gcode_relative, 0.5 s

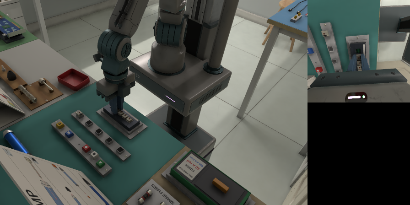R 428 123 41, 0 0 -100, -100 -5 0, 13. Camera 783 598 610, -55 -49 -67, -71 70 7

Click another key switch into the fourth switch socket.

G91 G1 X0.0 Y-0.2 Z-4.2 A0.0 B0.0 C0.0 S28.1
